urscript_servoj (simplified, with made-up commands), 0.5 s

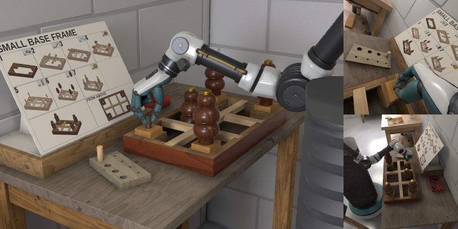R joints 24 13 89 26 -78 -20, 558 -279 93, 0 0 -100, 94 35 0, 7, tips 15 35 124, 24 57 125, 6 57 125, -10 43 56, -22 42 51. Torso joints 404. Base. Camera 179 951 566, 23 -91 -34, -97 -24 -1
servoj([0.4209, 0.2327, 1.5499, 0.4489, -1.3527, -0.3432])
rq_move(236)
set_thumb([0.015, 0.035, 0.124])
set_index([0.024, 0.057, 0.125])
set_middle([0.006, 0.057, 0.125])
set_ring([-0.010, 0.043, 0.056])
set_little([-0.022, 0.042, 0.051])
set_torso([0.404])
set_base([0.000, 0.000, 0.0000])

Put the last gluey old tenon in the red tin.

servoj([0.5046, 0.2959, 1.4535, 0.6931, -1.4565, -0.6760])
rq_move(255)
set_thumb([0.018, 0.049, 0.119])
set_index([0.022, 0.048, 0.122])
set_middle([0.006, 0.051, 0.122])
set_little([-0.021, 0.042, 0.051])
